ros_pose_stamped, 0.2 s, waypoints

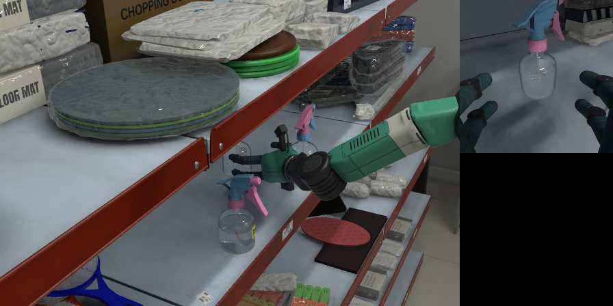R 466 -429 80, 25 -93 -26, -97 -26 0, 97, tips 18 -57 147, 18 56 147, -18 55 146, -18 -56 146. Camera 806 671 666, -22 -87 -44, -96 26 -3
pose: {position: {x: 0.4662, y: -0.4290, z: 0.0796}, orientation: {x: 0.628, y: -0.485, z: 0.483, w: 0.370}}
gripper: {position: 0.0974}
thumb: {thumb_x: 0.0185, thumb_y: -0.0570, thumb_z: 0.1467}
index: {index_x: 0.0184, index_y: 0.0564, index_z: 0.1466}
middle: {middle_x: -0.0184, middle_y: 0.0547, middle_z: 0.1462}
ring: {ring_x: -0.0184, ring_y: -0.0562, ring_z: 0.1464}

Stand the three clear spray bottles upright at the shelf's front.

pose: {position: {x: 0.4743, y: -0.4643, z: 0.0626}, orientation: {x: 0.626, y: -0.488, z: 0.481, w: 0.372}}
gripper: {position: 0.0910}
thumb: {thumb_x: 0.0185, thumb_y: -0.0554, thumb_z: 0.1467}
index: {index_x: 0.0184, index_y: 0.0514, index_z: 0.1466}
middle: {middle_x: -0.0184, middle_y: 0.0487, middle_z: 0.1462}
ring: {ring_x: -0.0184, ring_y: -0.0512, ring_z: 0.1464}
